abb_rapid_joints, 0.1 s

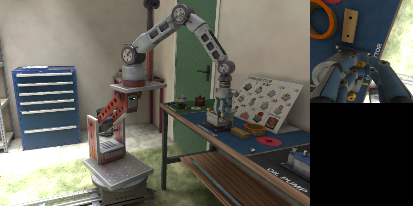R joints -17 52 90 0 38 111, 813 177 104, 0 0 -100, -7 -100 0, 0, tips 19 -5 146, 18 1 144, -18 9 148, -18 2 143. Torso joints 520. Base. Camera 1515 -884 473, -75 62 -25, 63 77 1
MoveAbsJ [-16.6,52.2,90.1,-0.1,37.6,110.9], vmax, fine, tool0;
g_MoveTo 0.0;
Set_thumb [19.1,-4.7,146.0];
Set_index [18.4,1.2,144.3];
Set_middle [-18.4,9.0,147.7];
Set_ring [-18.4,1.9,143.2];
Set_torso [520.1];
Set_base [0.0,0.0,0.0];

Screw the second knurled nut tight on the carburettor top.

MoveAbsJ [-16.8,52.3,89.8,-0.1,37.8,142.5], vmax, fine, tool0;
Set_thumb [18.1,27.3,123.0];
Set_index [18.4,-37.8,110.3];
Set_middle [-18.4,-39.0,107.7];
Set_ring [-18.4,38.9,111.2];
Set_base [-0.1,-0.1,0.0];
